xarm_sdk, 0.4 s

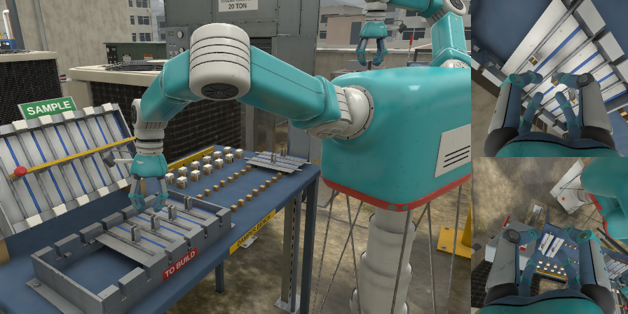R 270 -197 396, 1 0 -100, 0 100 0, 40, tips 0 -27 123, 26 0 123, 0 26 123, -26 0 123. L 260 618 113, -6 13 -99, 93 36 -1, 35, tips 0 24 123, 23 0 122, 0 -24 123, -22 0 122. Base. Camera -448 859 488, 77 -54 -34, -57 -82 -1
right.set_servo_cartesian([269.7, -197.3, 396.2, 179.8, 0.3, 179.9])
right.set_gripper_position(268)
right.move_thumb(0.0, -26.7, 123.1)
right.move_index(26.4, 0.0, 123.0)
right.move_middle(0.0, 26.4, 122.9)
right.move_ring(-26.4, 0.0, 122.9)
left.set_servo_cartesian([260.1, 618.3, 112.7, -179.5, -8.0, 110.9])
left.set_gripper_position(234)
left.move_thumb(0.0, 24.4, 123.3)
left.move_index(22.8, 0.0, 122.2)
left.move_middle(0.0, -23.7, 122.8)
left.move_ring(-22.0, 0.0, 122.1)
base.move(0.0, 0.0, 0.0)

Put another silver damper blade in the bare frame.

right.set_servo_cartesian([270.0, -197.3, 396.2, 179.8, 0.3, 179.9])
right.set_gripper_position(271)
right.move_thumb(0.0, -26.9, 123.5)
right.move_index(26.8, 0.0, 123.0)
right.move_middle(0.0, 26.8, 123.0)
right.move_ring(-26.8, 0.0, 123.0)
left.set_servo_cartesian([294.6, 522.4, 112.6, -179.2, -6.6, 110.8])
left.set_gripper_position(265)
left.move_thumb(0.0, 25.6, 123.4)
left.move_index(25.4, 0.0, 122.4)
left.move_middle(0.0, -25.8, 122.9)
left.move_ring(-26.4, 0.0, 122.9)
base.move(-0.1, 0.0, 0.0)
